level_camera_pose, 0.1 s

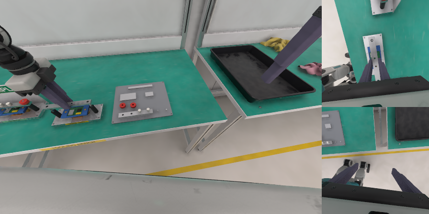R 317 157 198, 0 100 0, 100 0 -6, 128. L -392 353 276, 0 100 0, -16 0 99, 21. Base. Camera 443, 0 81 59, 100 0 0
R579539299500600500600500494128 L402588319500600500484500599021 B500500500

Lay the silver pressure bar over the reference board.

L402590319500600500484500599000
